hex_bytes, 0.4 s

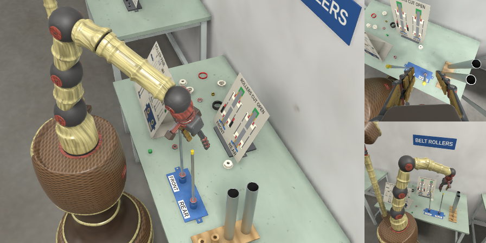R 21 1116 951, 23 95 23, 72 0 -70, 62. Base. Camera 1539, -2 73 68, 100 3 0

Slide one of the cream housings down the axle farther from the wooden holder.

AB9849BCE8BA83F5ED87B800800800
